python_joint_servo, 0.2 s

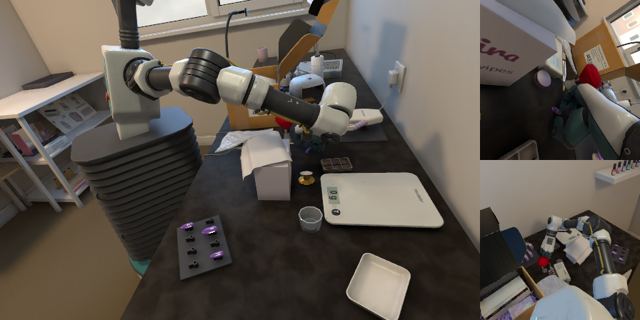R joints -28 106 59 -16 82 27, 441 -537 758, 28 6 -96, -18 98 1, 6, tips 18 32 106, 18 62 108, 6 43 74, -10 41 66, -22 39 60. Torso joints 137. Base. Camera -16 -1055 1195, 32 77 -55, 87 -47 -16
arm.servo_j([-0.493, 1.849, 1.023, -0.281, 1.436, 0.472])
arm.gripper.move(0.006)
arm.move_thumb(0.018, 0.032, 0.106)
arm.move_index(0.018, 0.062, 0.108)
arm.move_middle(0.006, 0.043, 0.074)
arm.move_ring(-0.010, 0.041, 0.066)
arm.move_little(-0.022, 0.039, 0.060)
torso.move(0.137)
base.move(0.000, 0.000, 0.000)

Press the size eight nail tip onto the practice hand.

arm.servo_j([-0.568, 1.893, 0.994, -0.214, 1.488, 0.392])
